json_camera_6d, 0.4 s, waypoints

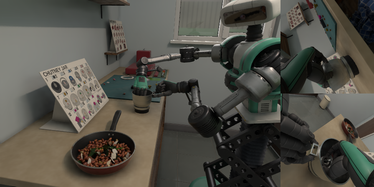R 11 41 1087, -9 94 33, 3 33 -94, 17, tips 15 25 124, 16 71 125, 7 43 65, -9 40 58, -21 40 53. L 80 8 1092, -93 34 -14, 26 31 -91, 12, tips 15 -28 124, 15 -65 125, 7 -45 63, -10 -43 56, -22 -41 51. Base. Camera 1244, 3 -95 -32
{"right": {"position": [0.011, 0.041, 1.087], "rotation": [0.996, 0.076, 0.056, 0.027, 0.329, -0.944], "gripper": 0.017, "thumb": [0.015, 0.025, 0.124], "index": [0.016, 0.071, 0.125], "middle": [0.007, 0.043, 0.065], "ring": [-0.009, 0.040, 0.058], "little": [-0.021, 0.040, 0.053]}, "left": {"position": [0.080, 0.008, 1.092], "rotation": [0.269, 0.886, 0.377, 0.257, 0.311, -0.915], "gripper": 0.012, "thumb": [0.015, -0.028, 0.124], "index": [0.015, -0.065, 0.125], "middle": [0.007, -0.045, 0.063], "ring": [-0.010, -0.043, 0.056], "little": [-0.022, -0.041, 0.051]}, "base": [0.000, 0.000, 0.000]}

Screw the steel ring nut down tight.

{"right": {"position": [0.011, 0.043, 1.089], "rotation": [0.773, 0.290, -0.564, -0.629, 0.236, -0.741], "gripper": 0.003, "thumb": [0.017, 0.041, 0.119], "index": [0.017, 0.054, 0.121], "middle": [0.007, 0.044, 0.063], "ring": [-0.010, 0.041, 0.057], "little": [-0.021, 0.041, 0.051]}, "left": {"position": [0.079, 0.008, 1.092], "rotation": [0.269, 0.886, 0.379, 0.259, 0.312, -0.914], "gripper": 0.000, "thumb": [0.021, -0.064, 0.108], "index": [0.022, -0.030, 0.109], "middle": [0.007, -0.044, 0.063], "ring": [-0.011, -0.043, 0.056], "little": [-0.022, -0.041, 0.051]}, "base": [0.000, 0.000, 0.000]}
